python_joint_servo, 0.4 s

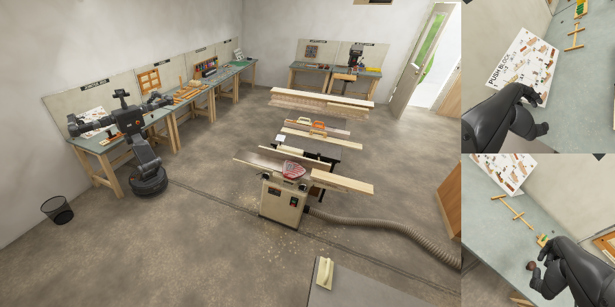R joints 69 105 -62 116 109 -59 -18, 340 -429 1067, 0 1 -100, 88 48 0, 6, tips 18 32 106, 18 62 108, 6 43 74, -10 40 66, -22 39 59. L joints 77 103 -68 116 107 -60 -17, 341 431 1063, 0 0 -100, -88 48 0, 40, tips 15 -19 124, 24 -74 125, 6 -74 125, -10 -40 66, -21 -39 59. Torso joints 323. Base. Camera -2464 655 2289, 59 -55 -59, -69 -73 -1
right.servo_j([1.212, 1.825, -1.076, 2.026, 1.904, -1.022, -0.313])
right.gripper.move(0.006)
right.move_thumb(0.018, 0.032, 0.106)
right.move_index(0.018, 0.062, 0.108)
right.move_middle(0.006, 0.043, 0.074)
right.move_ring(-0.010, 0.040, 0.066)
right.move_little(-0.022, 0.039, 0.059)
left.servo_j([1.342, 1.803, -1.182, 2.031, 1.862, -1.055, -0.291])
left.gripper.move(0.040)
left.move_thumb(0.015, -0.019, 0.124)
left.move_index(0.024, -0.074, 0.125)
left.move_middle(0.006, -0.074, 0.125)
left.move_ring(-0.010, -0.040, 0.066)
left.move_little(-0.021, -0.039, 0.059)
torso.move(0.323)
base.move(0.000, 0.000, 0.000)

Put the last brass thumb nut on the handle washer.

right.servo_j([1.214, 1.831, -1.082, 2.023, 1.912, -1.019, -0.324])
right.move_thumb(0.018, 0.031, 0.106)
left.servo_j([1.344, 1.807, -1.179, 2.040, 1.859, -1.056, -0.283])
left.move_thumb(0.015, -0.020, 0.124)
left.move_little(-0.021, -0.039, 0.060)
base.move(0.009, 0.021, -0.087)
